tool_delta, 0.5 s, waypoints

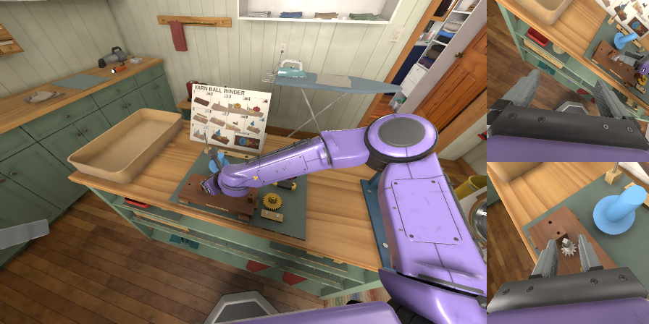R -129 488 373, -53 68 50, 68 -1 73, 37. L -427 310 114, 8 74 66, 98 -19 10, 94. Base. Head -6 46. Camera 592, 0 72 70, 100 0 0

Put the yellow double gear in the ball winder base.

R385616367527484471509 L500501500 B500500500
